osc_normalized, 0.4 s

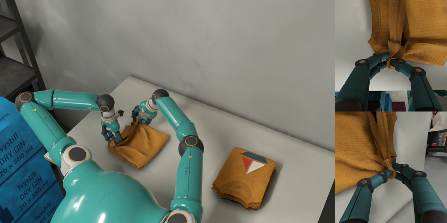R 512 316 74, -7 56 -82, 0 83 57, 0, tips 0 -5 144, 12 10 148, -12 13 146. L 354 324 65, 2 1 -100, 0 -100 -1, 1, tips 0 7 145, 12 -10 147, -12 -13 146. Camera -362 -589 1327, 55 46 -70, 60 -80 -5

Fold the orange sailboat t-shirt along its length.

[0.004, -0.159, 0.192, -0.122, -0.005, 0.008, 1.00, 0.000, 0.000, 0.000, 0.000, 0.000, 0.000, 0.000, 0.000, 0.000, -0.003, -0.155, 0.227, -0.003, -0.015, 0.001, 1.00, 0.000, 0.000, 0.000, 0.000, 0.000, 0.000, 0.000, 0.000, 0.000]
